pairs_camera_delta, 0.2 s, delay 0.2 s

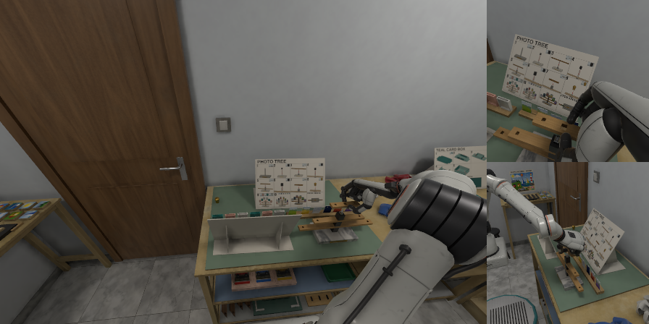R 476 204 754, -41 79 46, -8 -53 84, 9, tips 25 45 154, 25 87 156, 9 64 88, -14 62 79, -32 60 72. Base. Camera 775, 0 -85 -53

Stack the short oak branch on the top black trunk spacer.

position x=-7 y=+17 z=+0 rotation rx=+0.4 ry=-0.5 rz=+0.8 grip=-9 thumb thumb_x=+1 thumb_y=+6 thumb_z=-2 index index_x=+2 index_y=-7 index_z=-2 middle middle_x=+0 middle_y=-1 middle_z=+1 ring ring_x=+0 ring_y=+0 ring_z=+0 little little_x=+0 little_y=+0 little_z=+0
